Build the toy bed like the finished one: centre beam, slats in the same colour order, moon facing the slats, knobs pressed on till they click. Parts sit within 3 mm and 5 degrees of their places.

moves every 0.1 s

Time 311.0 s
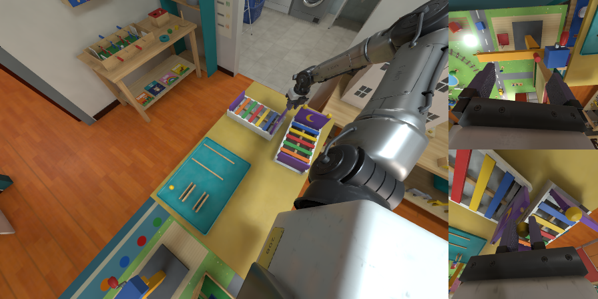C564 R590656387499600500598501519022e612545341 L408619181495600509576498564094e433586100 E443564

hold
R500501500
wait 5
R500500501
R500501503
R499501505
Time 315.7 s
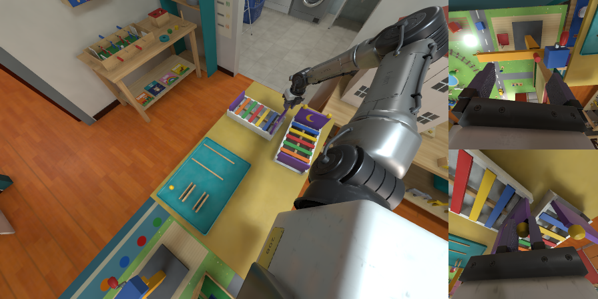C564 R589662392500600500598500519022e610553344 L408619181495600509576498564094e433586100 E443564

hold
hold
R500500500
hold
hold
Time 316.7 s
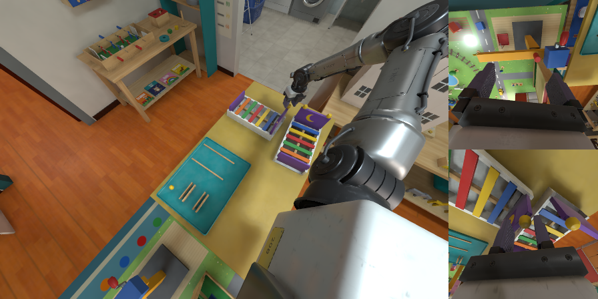C564 R588655391500600501598500520038e611549343 L408619181495600509576498564094e433586100 E443564

R483470489501496501500
R475474483501494501500
R467484478502493501500
R462495474502492501500
R458503471502490501500
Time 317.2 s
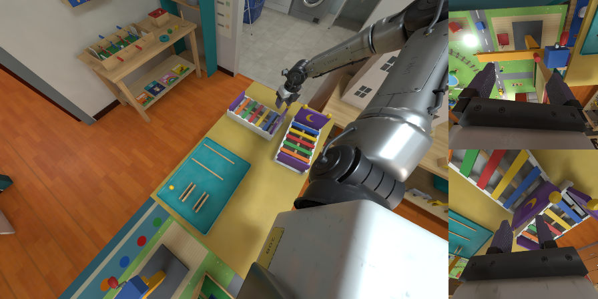C564 R572646381499600504595500532044e609538340 L408619181495600509576498564094e433586100 E443564

R456508470502490501500e495509507
R455511470503490501500
R456511470503490501500
R456511470502490502500
R456511471502490502500
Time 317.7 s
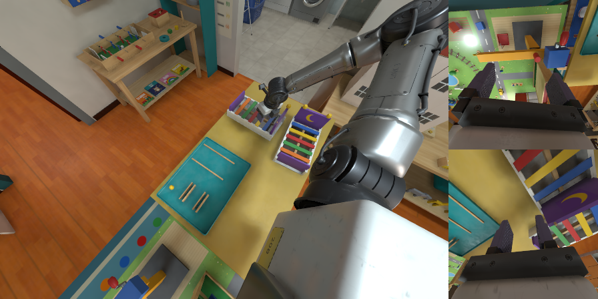C564 R548651365495600508587500549044e607547345 L408620181495600509576498564094e433587100 E443564

R456511471502490502500
R456511470502490502500
R456511470502490502500
R455511470503490502500
R455511470503490502500
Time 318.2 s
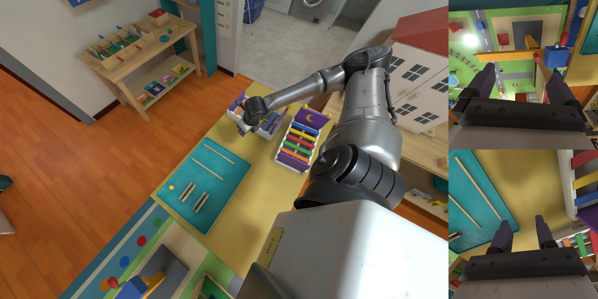C564 R524657349490599512576500565044e603574349 L408620181495600509576498564094e433587100 E443564

R455511469502490502500
R456511470502490502500
R456511470502490502500
R456511469502490503500
R456511469502490503500
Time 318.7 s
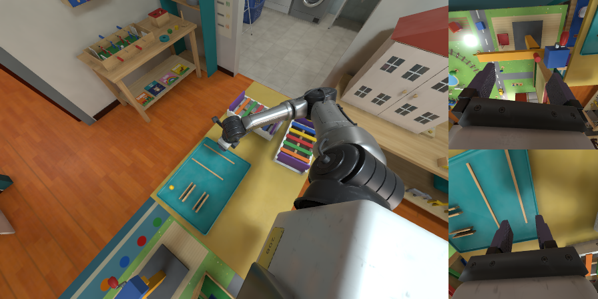C564 R500663332484598513563500578044e588606347 L408620181495600509576498564094e433587100 E443564

R456511470501490502500e458540491
R455511470501490502500e456535490
R455511470502490503500
R456511469502490503500
R456511469501490503500
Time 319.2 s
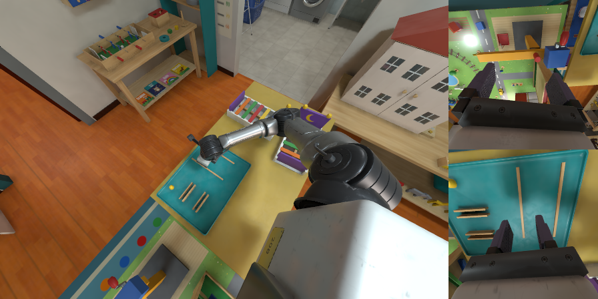C564 R476669316478597512547500588044e565626341 L408619181495600509576498564094e433587100 E443564

R456510470501490503500
R456511470501490503500
R456511469501490503500
R456510469501490503500
R457510470501490503500
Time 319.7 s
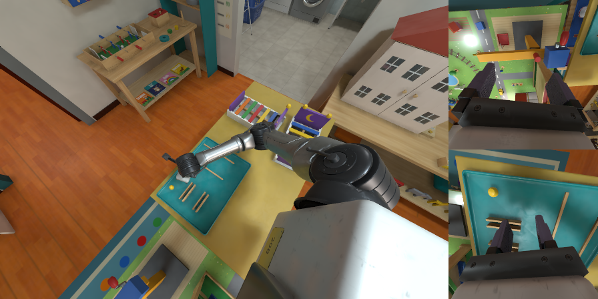C564 R452675300471595509530500596044e541635331 L408619181495600509576498564094e433587100 E443564

R460512473501491503500
R465513475500492503500
R473514481500494502500
R482513488500496501500
R491510494500497501500
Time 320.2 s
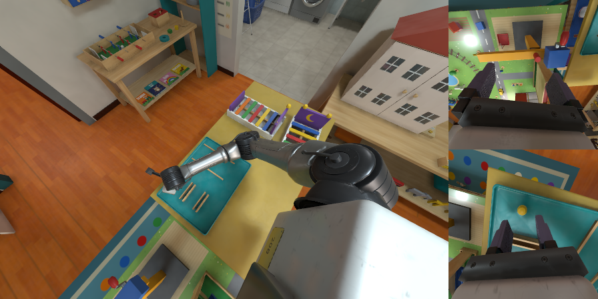C564 R436682289467594506518500598044e527638321 L408619181495600509576498564094e433587100 E443564

R497507497
R500504499
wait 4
R500500500
hold
hold
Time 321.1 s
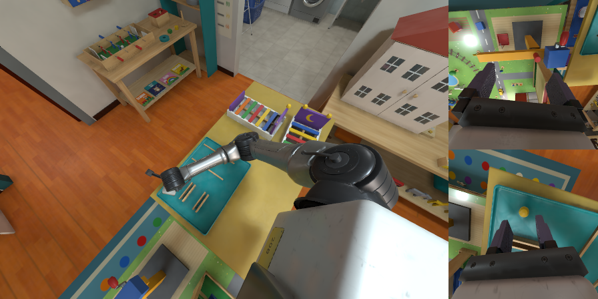C564 R436683289466594506517500598044e526639320 L408620181495600509576498564094e433586100 E443564

R497502501
R494505501
R491509502
R489514503
R489517502
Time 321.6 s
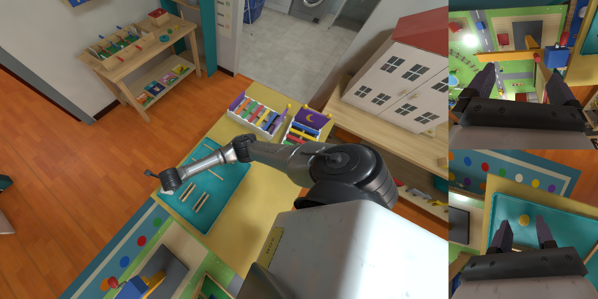C564 R432688290466594506517500598044e523639319 L408620181495600509576498564094e433586100 E443564

R492518502
R495516501
R498514501
R500510500
R500506500
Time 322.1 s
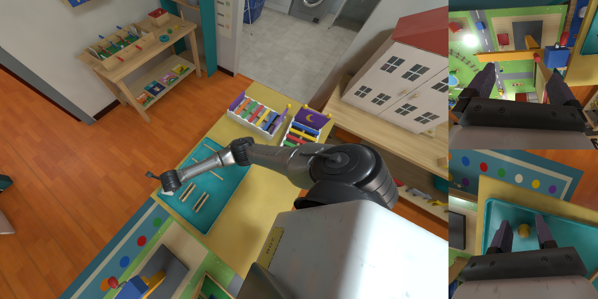C564 R430695290466594506517500598044e522640315 L408619181495600509576498564094e433586100 E443564

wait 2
R500499500500500500460
R500500500500500500460
R500500500500500500460
hold
R500500500500500500460
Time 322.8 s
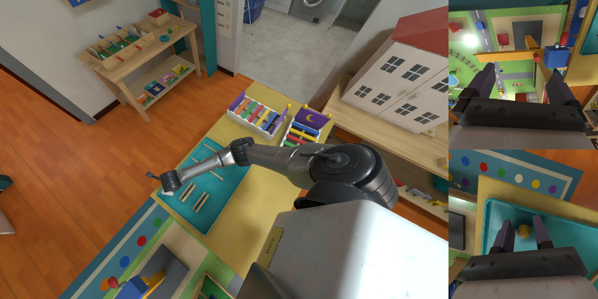C564 R430696290466594506517500598032e522640315 L408620181495600509576498564094e433586100 E443564

hold
hold
hold
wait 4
R502496502500501500500
R505490503
